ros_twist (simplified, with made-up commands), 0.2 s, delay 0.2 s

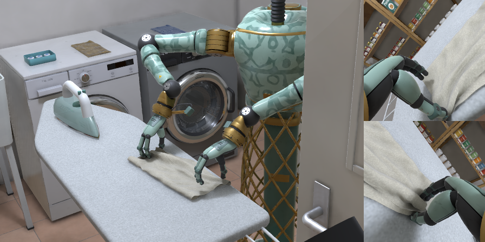R 338 -329 892, 1 -1 -100, 87 -50 1, 36, tips 13 15 105, 17 61 105, 4 67 105. L 477 -118 911, 22 -13 -97, -76 60 -26, 68, tips 14 13 101, 18 -67 105, 3 -68 105. Camera 1613 223 1642, -85 -30 -42, -31 95 -6

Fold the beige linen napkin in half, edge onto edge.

right_twist: {linear: {x: 0.000, y: 0.000, z: 0.000}, angular: {x: 0.00, y: 0.00, z: 0.00}}
right_gripper: {position: 0.036}
right_thumb: {thumb_x: 0.000, thumb_y: 0.000, thumb_z: 0.000}
right_index: {index_x: 0.000, index_y: 0.000, index_z: 0.000}
right_middle: {middle_x: 0.000, middle_y: 0.000, middle_z: 0.000}
left_twist: {linear: {x: -0.029, y: 0.021, z: 0.000}, angular: {x: 0.25, y: 0.43, z: 0.17}}
left_gripper: {position: 0.045}
left_thumb: {thumb_x: -0.005, thumb_y: -0.014, thumb_z: -0.001}
left_index: {index_x: 0.000, index_y: 0.000, index_z: 0.000}
left_middle: {middle_x: 0.000, middle_y: 0.000, middle_z: 0.000}
